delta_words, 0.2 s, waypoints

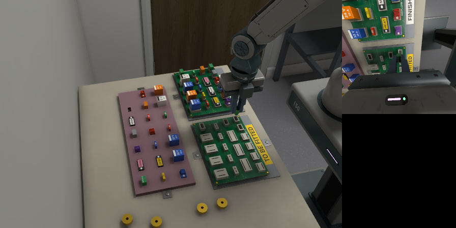R 190 673 689, 0 100 -1, 98 0 22, 11. Base. Camera 730, 0 71 70, 100 0 0

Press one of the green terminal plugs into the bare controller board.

R right 2 down 4 tipaway 0 close 11 B500500500
